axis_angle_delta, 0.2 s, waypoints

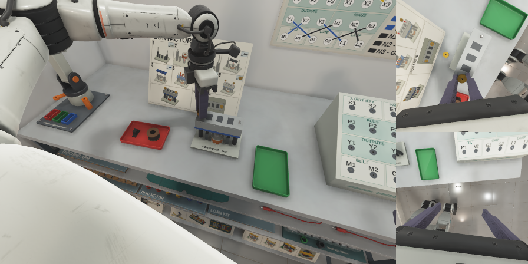R 350 -267 254, 0 0 -100, 0 -100 0, 128. L 515 238 143, 0 -1 -100, -70 -72 0, 26. Base. Head 29 49. Camera 138 38 532, 57 32 -76, 49 -87 0

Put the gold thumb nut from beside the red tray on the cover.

right position: 0.0 0.0 0.0
left position: -0.1 0.2 -0.1; rotation: 0.02 -0.01 -1.00 28.0; gripper: 0.0
base: 0.0 0.0 0.0
head: -0.1 0.0
